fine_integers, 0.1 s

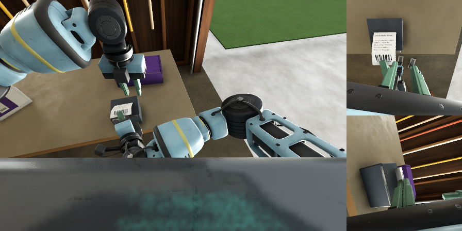R 401 193 988, 86 47 -17, 18 4 98, 0. L 441 134 1073, 1 1 -100, 0 -100 -1, 30. Base. Head 0 56. Camera 123 0 1399, 56 0 -83, 0 -100 0
40132,19301,98835,10709,17119,14771,27,44060,13442,107258,-31354,-22,-177,3039,0,0,0,-14,9766

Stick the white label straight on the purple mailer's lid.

40148,19296,103080,10708,17122,14749,27,44091,13475,107191,-31355,-26,-161,3039,23,12,0,-2,9766
